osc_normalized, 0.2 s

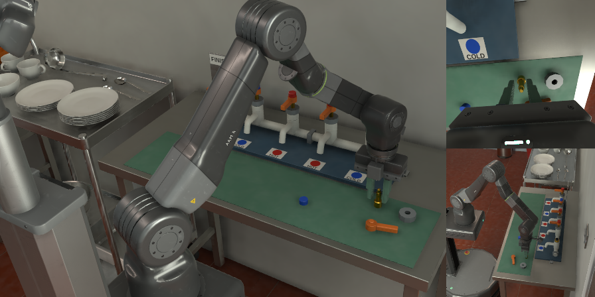R 553 -269 35, 0 1 -100, 0 -100 -1, 26. Base. Camera -482 -611 894, 66 51 -55, 56 -82 -9

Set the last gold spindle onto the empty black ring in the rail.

[-0.001, -0.004, -0.006, 0.000, 0.000, 0.000, 1.00, 0.000, 0.000, 0.000]
